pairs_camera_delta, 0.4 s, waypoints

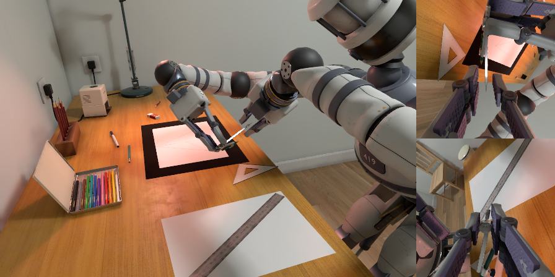R 19 7 720, 54 77 -34, -73 63 28, 16. L 98 -36 719, -26 36 90, -64 -76 12, 20. Camera 1201, -6 -90 -43

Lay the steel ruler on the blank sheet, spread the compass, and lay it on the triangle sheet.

R: position x=+0 y=+0 z=+0 rotation rx=+0.1 ry=+0.0 rz=+0.0 grip=-8 | L: position x=+10 y=-16 z=-38 rotation rx=-0.1 ry=+0.1 rz=-0.1
